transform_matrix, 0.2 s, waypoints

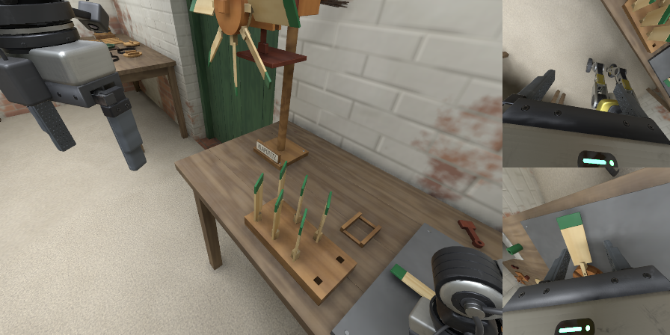R 272 -245 78, -23 -36 -90, 49 76 -43, 64. L 277 294 376, 0 0 -100, 0 -100 0, 110. Base. Camera 120 29 539, 73 26 -63, 34 -94 0
right matrix: -0.839 0.492 -0.231 0.272 0.544 0.759 -0.358 -0.245 -0.001 -0.426 -0.905 0.078; gripper: 0.064
left matrix: 1.000 -0.001 0.001 0.277 -0.001 -1.000 0.000 0.294 0.001 0.000 -1.000 0.376; gripper: 0.110
base: 0.000 0.000 0.000

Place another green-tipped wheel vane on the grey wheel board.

right matrix: -0.607 0.643 -0.467 0.315 0.679 0.725 0.115 -0.206 0.412 -0.247 -0.877 0.090
left matrix: 1.000 -0.001 0.001 0.278 -0.001 -1.000 0.000 0.293 0.001 0.000 -1.000 0.376
